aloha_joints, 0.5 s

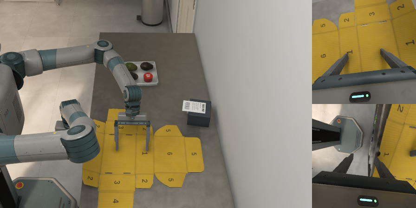R joints 112 15 -111 134 -80 64 22, 353 -28 49, -7 -1 -100, 100 0 -7, 83. L joints 83 31 -88 99 95 -64 -25, 613 19 19, 0 -46 -89, -100 0 0, 128. Torso joints 638. Base. Camera 658 -1040 1316, 4 72 -69, 100 -1 4
[1.445, 0.548, -1.531, 1.720, 1.658, -1.120, -0.442, 1.00, 1.947, 0.256, -1.935, 2.342, -1.403, 1.114, 0.391, 0.65, 0.638, 0.000, 0.000, 0.000]

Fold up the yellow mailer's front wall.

[1.435, 0.542, -1.541, 1.715, 1.648, -1.117, -0.446, 1.00, 2.018, 0.310, -1.883, 2.236, -1.263, 1.181, 0.215, 0.66, 0.637, 0.000, 0.000, 0.000]
